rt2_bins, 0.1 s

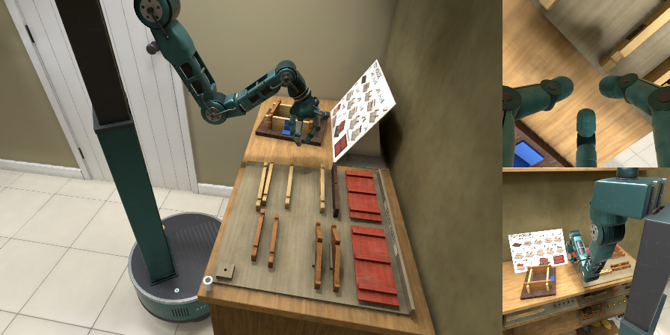R 457 -227 117, -6 -10 -99, -96 29 3, 28, tips 0 -22 152, 19 11 152, -19 11 152. Base. Camera -66 -976 704, 32 72 -62, 91 -41 0

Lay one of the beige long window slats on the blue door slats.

0 113 113 122 131 125 116 206 128 128 128 128 128 128 128 128 128 128 128 128
